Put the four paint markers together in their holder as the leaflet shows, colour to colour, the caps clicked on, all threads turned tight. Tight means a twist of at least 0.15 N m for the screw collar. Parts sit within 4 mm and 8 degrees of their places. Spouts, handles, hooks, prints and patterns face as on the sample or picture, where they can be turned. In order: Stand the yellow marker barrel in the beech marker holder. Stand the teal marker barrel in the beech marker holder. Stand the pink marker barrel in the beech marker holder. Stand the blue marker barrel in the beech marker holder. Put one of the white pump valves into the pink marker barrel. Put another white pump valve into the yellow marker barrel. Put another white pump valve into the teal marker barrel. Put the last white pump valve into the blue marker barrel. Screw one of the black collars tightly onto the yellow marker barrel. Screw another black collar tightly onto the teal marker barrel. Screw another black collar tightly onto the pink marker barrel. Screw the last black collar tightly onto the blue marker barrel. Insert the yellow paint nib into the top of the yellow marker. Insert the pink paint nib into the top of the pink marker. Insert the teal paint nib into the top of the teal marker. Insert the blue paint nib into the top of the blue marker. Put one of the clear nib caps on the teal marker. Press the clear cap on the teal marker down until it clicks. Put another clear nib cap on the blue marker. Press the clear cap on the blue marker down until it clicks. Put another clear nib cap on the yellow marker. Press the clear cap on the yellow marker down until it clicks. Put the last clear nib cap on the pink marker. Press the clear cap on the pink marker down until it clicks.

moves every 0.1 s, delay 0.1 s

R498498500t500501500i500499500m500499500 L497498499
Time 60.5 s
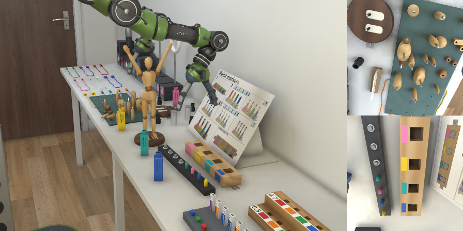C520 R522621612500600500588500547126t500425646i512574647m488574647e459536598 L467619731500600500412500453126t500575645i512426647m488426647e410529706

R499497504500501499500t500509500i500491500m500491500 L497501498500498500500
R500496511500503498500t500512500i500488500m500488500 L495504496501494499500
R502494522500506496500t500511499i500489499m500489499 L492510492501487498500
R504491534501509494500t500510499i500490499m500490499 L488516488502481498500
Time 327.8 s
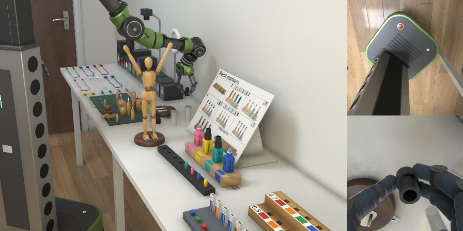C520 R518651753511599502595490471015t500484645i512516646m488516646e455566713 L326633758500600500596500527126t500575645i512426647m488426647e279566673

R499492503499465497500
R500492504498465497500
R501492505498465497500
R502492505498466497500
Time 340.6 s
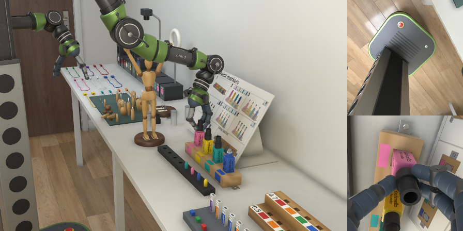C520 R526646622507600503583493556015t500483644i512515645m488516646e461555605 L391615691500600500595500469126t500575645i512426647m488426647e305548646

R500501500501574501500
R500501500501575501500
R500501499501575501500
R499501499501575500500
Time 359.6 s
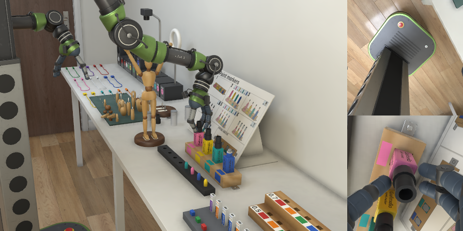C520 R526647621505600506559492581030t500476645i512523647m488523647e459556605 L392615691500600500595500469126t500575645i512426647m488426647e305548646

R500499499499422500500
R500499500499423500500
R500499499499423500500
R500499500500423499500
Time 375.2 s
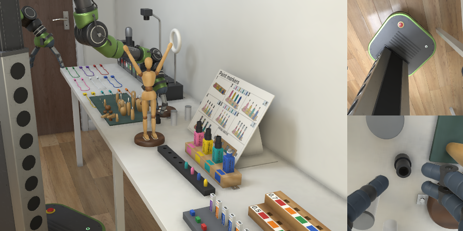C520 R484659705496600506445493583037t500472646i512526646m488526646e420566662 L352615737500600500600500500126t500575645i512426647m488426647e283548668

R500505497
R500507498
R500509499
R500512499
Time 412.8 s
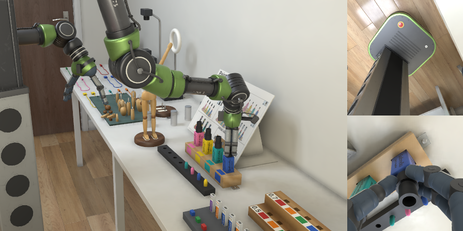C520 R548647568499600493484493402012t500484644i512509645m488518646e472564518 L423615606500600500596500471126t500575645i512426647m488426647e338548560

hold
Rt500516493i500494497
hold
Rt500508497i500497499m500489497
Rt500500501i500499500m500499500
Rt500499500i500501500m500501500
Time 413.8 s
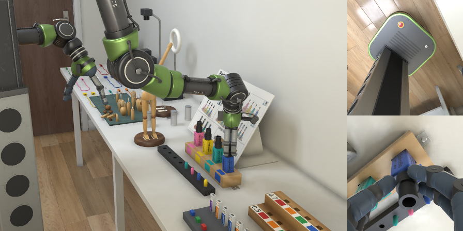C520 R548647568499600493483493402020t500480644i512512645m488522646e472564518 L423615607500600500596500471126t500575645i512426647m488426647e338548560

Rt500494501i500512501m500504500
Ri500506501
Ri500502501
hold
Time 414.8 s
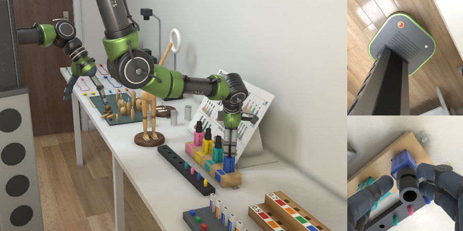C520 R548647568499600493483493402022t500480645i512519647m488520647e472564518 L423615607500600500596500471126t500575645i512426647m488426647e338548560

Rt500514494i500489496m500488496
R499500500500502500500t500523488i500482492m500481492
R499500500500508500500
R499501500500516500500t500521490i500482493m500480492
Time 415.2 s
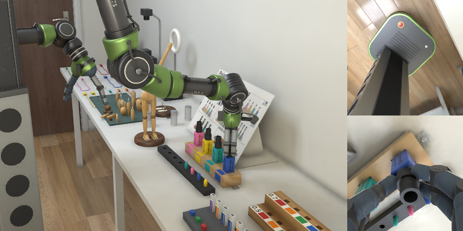C520 R548647568499600493482493402014t500485643i512515646m488517646e472564518 L423615607500600500596500471126t500575645i512426647m488426647e338548560

R500501499500528500500t500522489i500481492m500479491
R500501499500537500500m500478491
R500499499500538499500
R499498500501532499500i500484493
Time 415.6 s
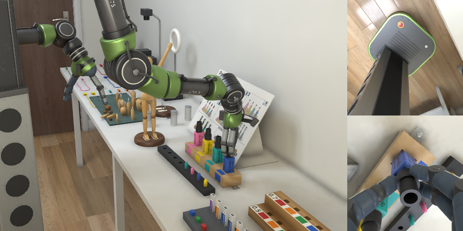C520 R548647568496600493454492412014t500485643i512513645m488518646e470565517 L423615607500600500596500471126t500575645i512426647m488426647e338548560

R499498500501521499500
Rt500521490i500486494
Rt500520491i500489496m500477490
R498499501500502500500
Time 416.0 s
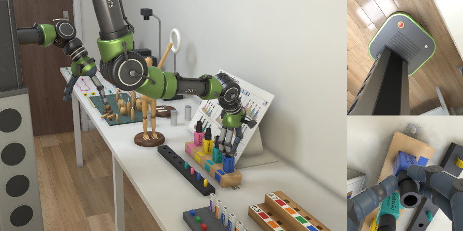C520 R548647568496600495435493425012t500485643i512511645m488519647e467565517 L423615606500600500596500471126t500575645i512426647m488426647e338548560

Rt500519491i500491496
hold
Rt500518492m500477490
Rt500509496i500496498m500488496
Rt500501500i500500501m500499500
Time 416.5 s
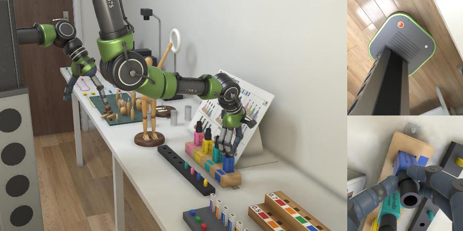C520 R548647568495600495434493425013t500485643i512511645m488519647e467565517 L423615606500600500596500471126t500575645i512426647m488426647e338548560

Rt500499500i500501500m500501500
Rt500498500i500502500m500502500
Rt500497500i500503500m500503500
Rt500491500i500512500m500507499
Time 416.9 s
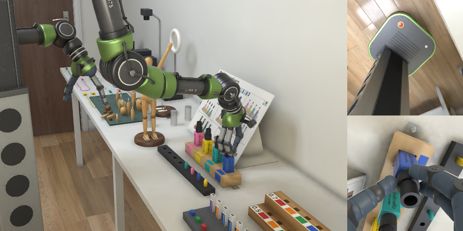C520 R548647568495600495434493425018t500483644i512513645m488522647e467565517 L423615606500600500596500471126t500575645i512426647m488426647e338548560

Rt500491501i500515500
Ri500512501m500503500
Rt500497501i500505501
R500499499t500498501
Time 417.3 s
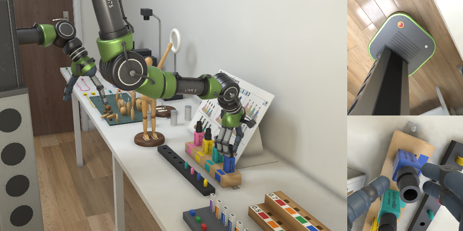C520 R548647568495600495434493425036t500474644i512527646m488527647e467565517 L423615607500600500596500471126t500575645i512426647m488426647e338548560

hold
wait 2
R499491499
R498481499
R493468496501499499500
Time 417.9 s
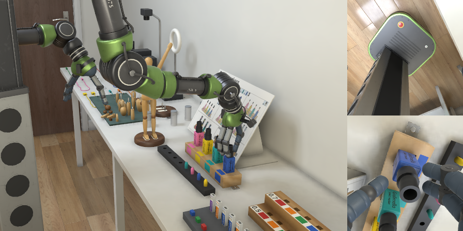C520 R548646568495600495434493425038t500472645i512527646m488527647e467565517 L423615607500600500596500471126t500575645i512426647m488426647e338548560

R486462491502498499500
R471471480503497499500
R457489470504496498500
R450514464503496498500
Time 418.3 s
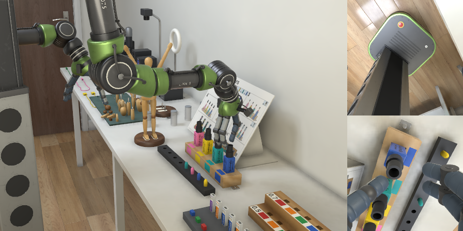C520 R543636564497600497435496424038t500472645i512527646m488527647e460567513 L423615607500600500596500471126t500575645i512426647m488426647e338548560

R452533465502497498500
R462545471501498498500
R473547479
R485541487
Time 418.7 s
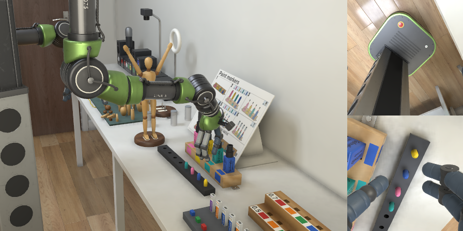C520 R528646554499600500438499421038t500472645i512527646m488527647e444567504 L423615606500600500596500471126t500575645i512426647m488426647e338548560

R493532494
R498519498
hold
hold
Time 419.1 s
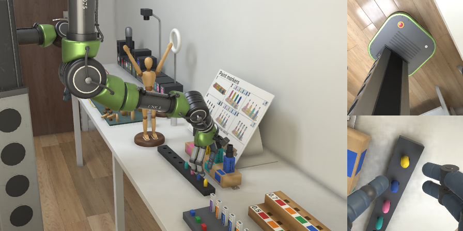C520 R526656552499600500438499421038t500472645i512527646m488527647e443567504 L423615606500600500596500471126t500575645i512426647m488426647e338548560

hold
hold
R500503500501500499500t500505500i500495500m500494500
R500507500
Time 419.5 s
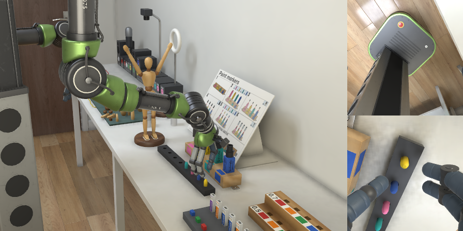C520 R526656552500600500438499421037t500473645i512527646m488527647e443567504 L423615606500600500596500471126t500575645i512426647m488426647e338548560

R500509500i500495500m500494500
R500510500t500504500i500495500m500495500
R500511500t500504500i500495500
R500513500t500506498i500496499m500495498
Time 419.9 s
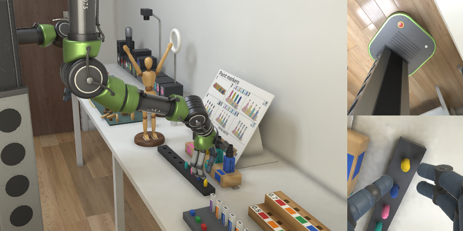C520 R526659552500600500438501421025t500478645i512521646m488519647e444567504 L423615606500600500596500471126t500575645i512426647m488426647e338548560

R499515500t500502500i500498500m500499500
R500515500t500505499i500496499m500495499
R500513500t500498501i500501500m500501500
R500510500t500498501i500501501
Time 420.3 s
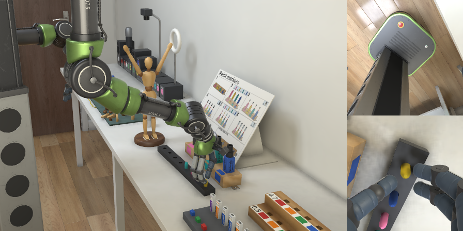C520 R526664552500600500438500421016t500483644i512517646m488516646e446567505 L423615606500600500596500471126t500575645i512426647m488426647e338548560

Rm500503501
hold
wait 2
Rt500505500i500494500m500494500
hold
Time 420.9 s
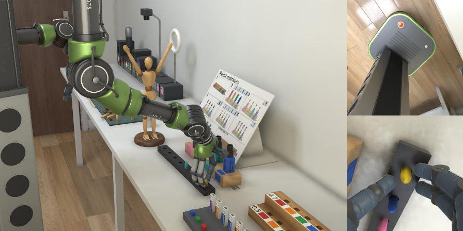C520 R526666552500600500438501421021t500481645i512518647m488518647e447567506 L423615606500600500596500471126t500575645i512426647m488426647e338548560

Rt500505500i500494500m500494500
Rt500505500i500494500m500494500
Rt500505500i500494500m500494500
Rt500505500i500498500m500494500
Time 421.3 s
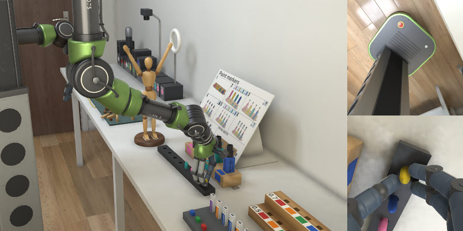C520 R526666552500600500438501421007t500487646i512512647m488511647e447567506 L423615606500600500596500471126t500575645i512426647m488426647e338548560

Rt500501499i500497498m500499499
Rt500503498i500494497m500498498
Rm500499499
Rt500504499
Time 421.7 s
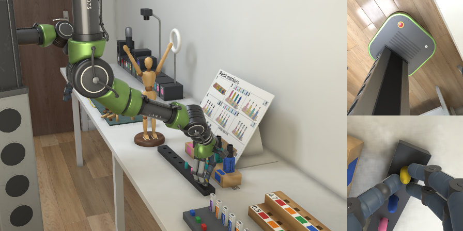C520 R526666552500600500438501421003t500488645i512511647m488507646e447567506 L423615606500600500596500471126t500575645i512426647m488426647e338548560

Ri500495499m500499500
hold
hold
hold
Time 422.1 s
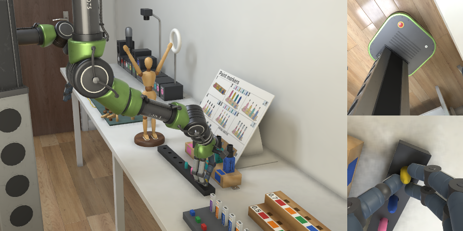C520 R526666552500600500438501421002t500489645i512511648m488506646e447567506 L423615606500600500596500471126t500575645i512426647m488426647e338548560

R499496500
R499491500
R500486501500499500500
R500481503
R500473509500496500500
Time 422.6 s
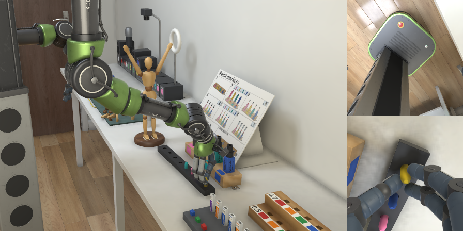C520 R526663552500600500438500421002t500489646i512511648m488506646e446567505 L423615606500600500596500471126t500575645i512426647m488426647e338548560

R500465518499494500500
R501458531499490500500
R502453543499489500500
R503452552499488500500
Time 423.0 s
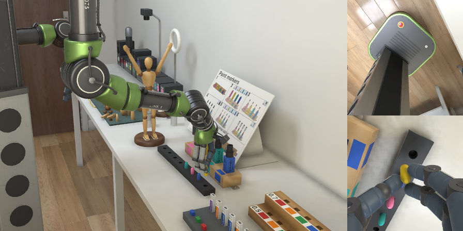C520 R526654557501600500443500418002t500489646i512511648m488506646e445567504 L423615606500600500596500471126t500575645i512426647m488426647e338548560

R503452557499488499500
R503455560498487499500
R504458563498487498500
R506462565498487498500
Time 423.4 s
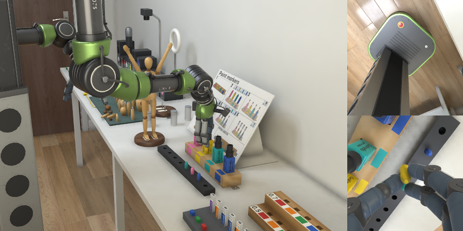C520 R527638574502600498455499411002t500489646i512511648m488506646e451567508 L423615606500600500596500471126t500575645i512426647m488426647e338548560

R508467565498487497500
R509478561498487497500
R508491553498488497500
R506505536
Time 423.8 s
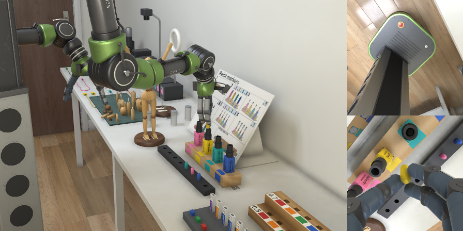C520 R530628595505600496468498405002t500489646i512511648m488506646e462566519 L423615607500600500596500471126t500575645i512426647m488426647e337548560

R503513519499495499500
R501512506
hold
hold
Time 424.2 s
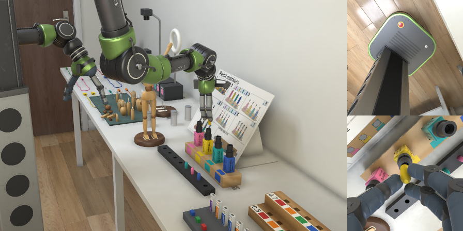C520 R532630604507600494476496403002t500489646i512511648m488506646e467564526 L423615607500600500596500471126t500575645i512426647m488426647e337548560

hold
hold
R499501500501500501500
R499501499501500503500
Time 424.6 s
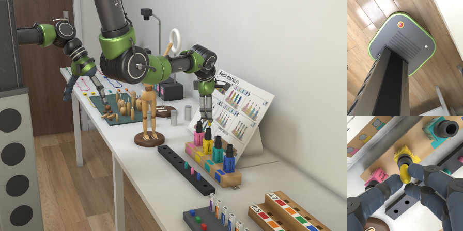C520 R532631604507600494476496403002t500489646i512511648m488506646e467564526 L423615607500600500596500471126t500575645i512426647m488426647e338548560

R498503499501501504500
R498503499500501504500
R499505499500501503500
R499506499500500502500
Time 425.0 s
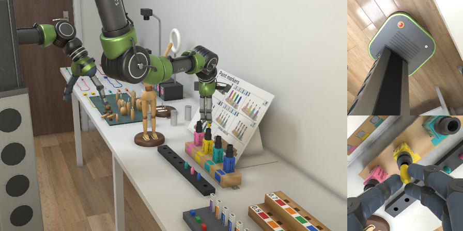C520 R531632604503600495475496403002t500489646i512511648m488506646e468564526 L423615607500600500596500471126t500575645i512426647m488426647e338548560

R500509499
R499510499
R500511499
R499512499
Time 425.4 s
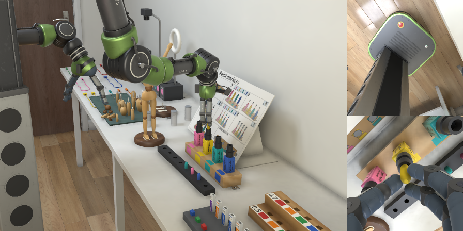C520 R531635604502600495475496403002t500489646i512511648m488506646e469564527 L423615607500600500596500471126t500575645i512426647m488426647e338548560

R499511499
R499510499
R499510499
R499509499
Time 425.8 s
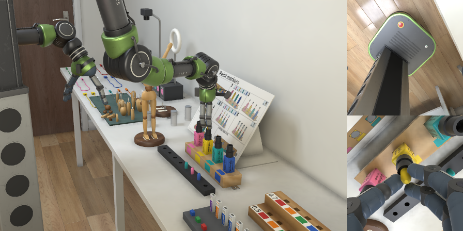C520 R531638604502600495476496403002t500489645i512511648m488506646e469563527 L423615607500600500596500471126t500575645i512426647m488426647e338548560

hold
hold
R499505499
R499503499
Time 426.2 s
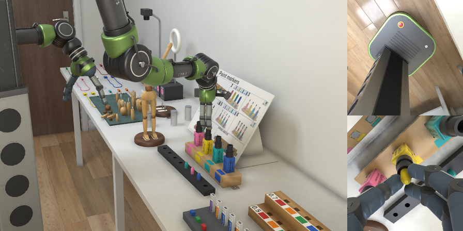C520 R531638604503600495475496403002t500490645i512511647m488506646e470563528 L422615606500600500596500471126t500575645i512426647m488426647e338548560

R499501499
R499500499
hold
Rt500501500i500493498
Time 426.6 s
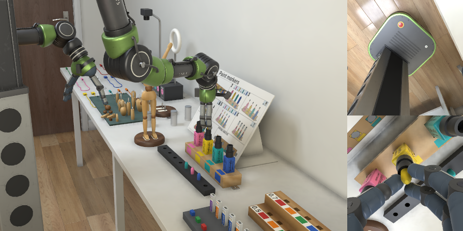C520 R532638604502600495476496403002t500490645i512511648m488506646e469563528 L423615607500600500596500471126t500575645i512426647m488426647e338548560

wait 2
Ri500497499
Rt500501500i500501500
Rt500499500i500502500m500502500
Rt500497500i500503500m500503500
Rt500495500i500504500m500505500
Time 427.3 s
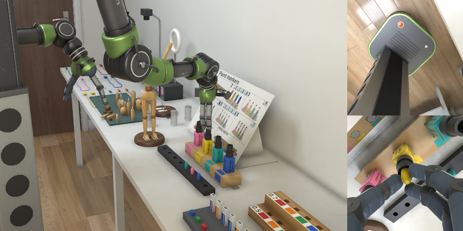C520 R532638604502600495476496403005t500488646i512513648m488507646e469563527 L423615607500600500596500471126t500575645i512426647m488426647e338548560

Rt500492500i500507500m500510501
R499499499t500494500i500505499
Rt500497500i500502499m500507501
hold
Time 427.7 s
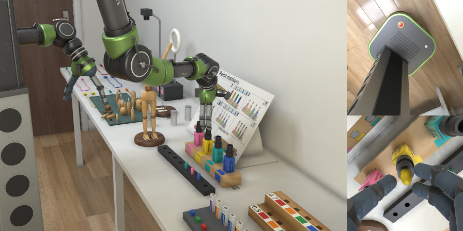C520 R531638604502600495476496403019t500481646i512519647m488516646e469563527 L423615607500600500596500471126t500575645i512426647m488426647e338548560

hold
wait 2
R499492499
R498484498
R495477491501502500500
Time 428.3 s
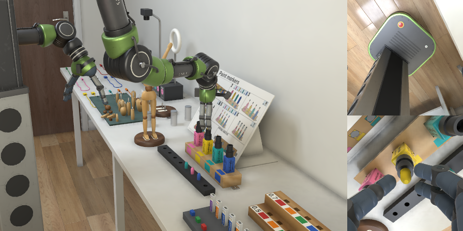C520 R531637604502600495476496403020t500481646i512518647m488518647e469563527 L423615607500600500596500471126t500575645i512426647m488426647e338548560

R490476481502504500500
R483488466502506501500
R477503454502508501500
R475520447502508501500
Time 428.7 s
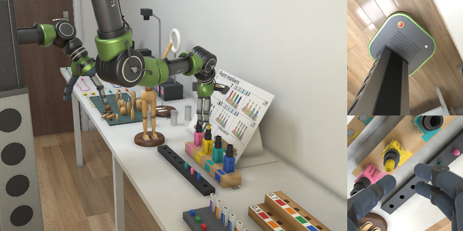C520 R528631598501600497471497404020t500481646i512518647m488518647e465565522 L423615607500600500596500471126t500575645i512426647m488426647e338548560

R475530446502509501500
R476538450502508500500
R478542454501508500500
R482542463501507500500
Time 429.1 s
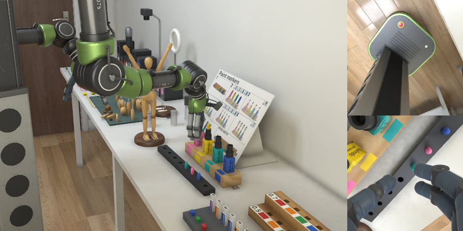C520 R520641581500600499462499407020t500481646i512518647m488518647e453567509 L423615606500600500596500471126t500575645i512426647m488426647e338548560

R487540472501507500500
R492534484
R496526492
R498516497
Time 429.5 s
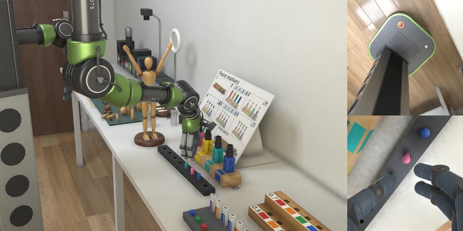C520 R516653573500600500456500410020t500481646i512518647m488518647e447567504 L423615606500600500596500471126t500575645i512426647m488426647e338548560

hold
hold
R500500500
hold
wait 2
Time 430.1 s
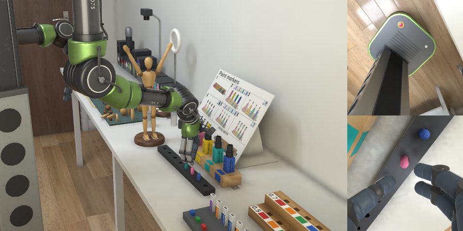C520 R516656572500600500456500410020t500481646i512518647m488518647e448567504 L423615606500600500596500471126t500575645i512426647m488426647e338548560

R500501500
R501503500
R501506501
R501508501
R501508501
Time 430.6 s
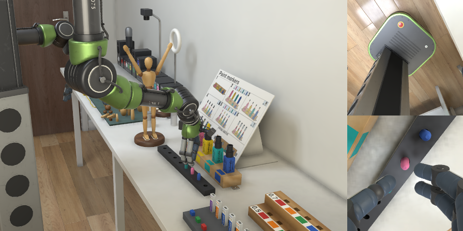C520 R516658572500600500456500410020t500481646i512518647m488518647e448567505 L423615606500600500596500471126t500575645i512426647m488426647e338548560

R500509500
R500510500
R500511500
R499512499
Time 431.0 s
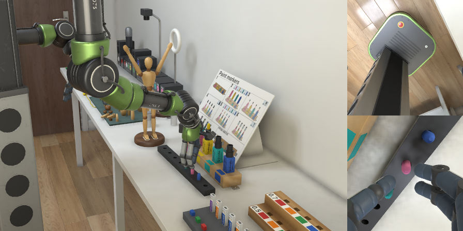C520 R516661573500600500456500410020t500481646i512518647m488518647e450567506 L423615606500600500596500471126t500575645i512426647m488426647e338548560

R499513499
R499511499
R500509500
hold
